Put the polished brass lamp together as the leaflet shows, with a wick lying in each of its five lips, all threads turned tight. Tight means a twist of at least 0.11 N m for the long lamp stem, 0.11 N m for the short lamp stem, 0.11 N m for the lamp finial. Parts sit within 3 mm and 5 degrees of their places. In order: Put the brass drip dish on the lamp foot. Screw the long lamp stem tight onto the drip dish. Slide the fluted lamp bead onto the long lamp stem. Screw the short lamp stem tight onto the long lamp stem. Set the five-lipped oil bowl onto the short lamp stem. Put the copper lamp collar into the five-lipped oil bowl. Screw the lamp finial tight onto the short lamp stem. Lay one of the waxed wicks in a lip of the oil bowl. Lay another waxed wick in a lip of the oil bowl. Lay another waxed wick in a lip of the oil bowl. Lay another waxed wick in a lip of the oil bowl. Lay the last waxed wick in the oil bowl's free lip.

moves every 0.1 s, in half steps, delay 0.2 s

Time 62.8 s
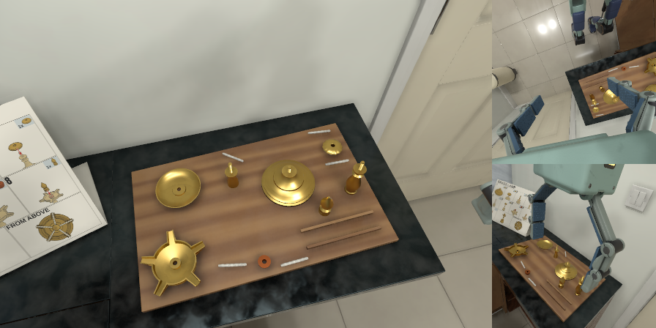C557 R573579288500600499401500485138e534504209

hold
B503497500
B510490500
B518482500
B523477500
B524476500
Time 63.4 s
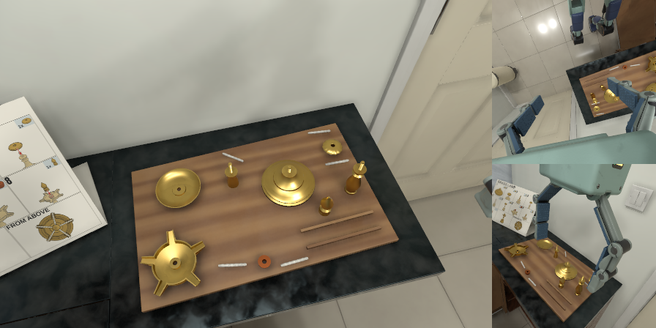C557 R576579292500600499401500485138e538504214

B520480500
B512488500
hold
hold
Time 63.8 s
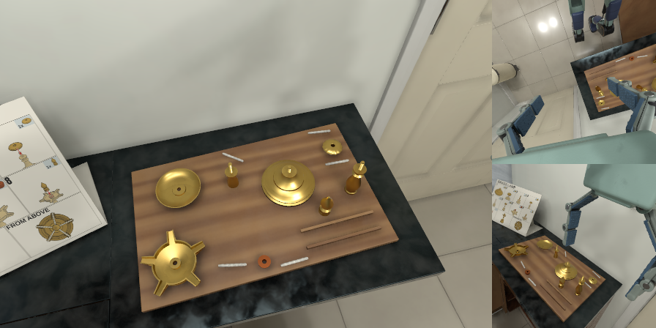C557 R584580302500600499401499485138e545504224

hold
hold
hold
hold
